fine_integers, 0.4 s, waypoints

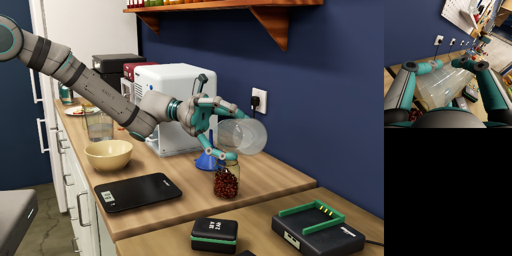R 729 33 231, 76 -65 -2, -65 -76 -6, 70, tips 0 -26 176, 21 8 176, -74 44 178. Camera 498 -809 488, 12 95 -30, 99 -13 -1
72932,3264,23143,18278,-7411,18349,7007,0,-2582,17635,2083,798,17613,-7445,4379,17827

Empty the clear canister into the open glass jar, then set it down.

74411,3949,23993,20281,-10468,17571,5588,0,-1301,17040,322,176,16634,-4344,2547,17813
